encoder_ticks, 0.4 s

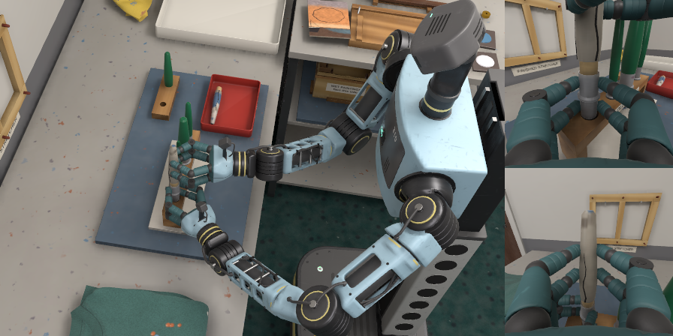R joints 15 -7 -40 98 -58 -43 145, 599 25 246, 100 8 0, 8 -100 0, 14, tips 19 -15 130, 19 15 130, -19 16 131, -19 -19 130. L joints 55 39 -89 81 57 25 96, 601 33 134, 63 -78 0, -78 -63 -2, 17, tips 18 16 129, 19 -17 130, -19 -17 130, -19 17 130. Torso joints 679. Base. Camera 468 910 1469, -3 -59 -81, -100 -4 7
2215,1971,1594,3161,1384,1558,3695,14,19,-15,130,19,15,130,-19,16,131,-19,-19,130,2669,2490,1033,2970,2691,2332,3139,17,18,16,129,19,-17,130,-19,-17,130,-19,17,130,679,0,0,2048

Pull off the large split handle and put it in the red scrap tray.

2241,1973,1586,3192,1433,1520,3649,0,19,8,119,19,-19,110,-19,-19,109,-19,16,111,2668,2490,1033,2969,2691,2334,3139,2,18,-15,110,19,29,92,-19,29,92,-19,-29,92,679,0,0,2048
